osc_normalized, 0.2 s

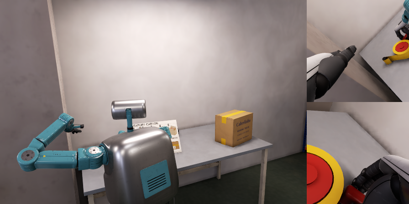R 668 -138 793, 1 10 -100, 100 -9 1, 17, tips 13 29 124, 24 60 126, 7 61 126. L 432 246 1092, 9 -3 -100, -93 35 -9, 30, tips 55 -104 75, 27 -144 97, 4 -153 102. Base. Camera -918 578 1607, 79 -58 -21, -60 -80 -5

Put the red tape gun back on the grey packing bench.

[0.000, 0.000, 0.000, 0.000, 0.000, 0.000, 0.63, -0.019, -0.081, 0.019, 0.007, 0.058, 0.014, 0.005, 0.032, 0.007, 0.000, 0.000, 0.000, 0.000, 0.000, 0.000, 0.39, 0.000, 0.000, 0.000, 0.000, 0.000, 0.000, 0.000, 0.000, 0.000, 0.000, 0.000, 0.000]
